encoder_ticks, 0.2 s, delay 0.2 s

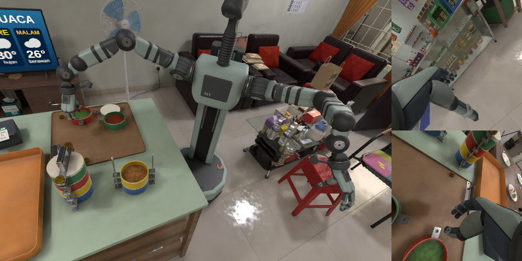R joints 141 47 -31 65 -9 -50 -59, 417 -613 132, -35 -7 -94, 92 19 -35, 29, tips 13 18 104, 20 60 105, 6 60 105, -8 34 56. L joints 129 64 61 79 75 16 -41, 541 518 227, 5 3 -100, -76 -65 -5, 81, tips 13 10 103, 18 -89 104, 3 -89 105, -11 -90 102. Torso joints 677. Base. Camera 1041 44 810, -74 -8 -67, -24 96 15
3658,2583,1690,2793,1946,1477,1382,29,13,18,104,20,60,105,6,60,105,-8,34,56,3520,2779,2747,2949,2896,2235,1585,81,13,10,103,18,-89,104,3,-89,105,-11,-90,102,677,0,0,2048

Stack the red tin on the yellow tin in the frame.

3535,2701,1755,2606,1948,1434,1411,29,13,18,104,20,60,105,6,60,105,-8,34,55,3519,2779,2747,2948,2895,2235,1585,81,13,10,103,18,-89,104,3,-89,105,-11,-90,102,677,0,0,2048
